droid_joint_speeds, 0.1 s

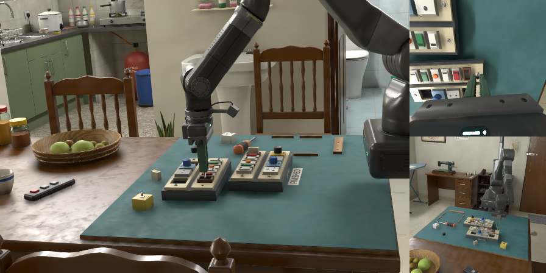R joints -17 56 84 0 41 -165, 579 91 100, -1 -1 -100, -3 100 -1, 7. Torso joints 526. Base. Camera 270 1503 573, 20 -94 -26, -98 -19 -7

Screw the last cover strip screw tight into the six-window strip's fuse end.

[-0.01, 0.05, -0.03, 0.00, -0.02, 0.01, 1.00, 0.000, 0.000, 0.000, 0.00]
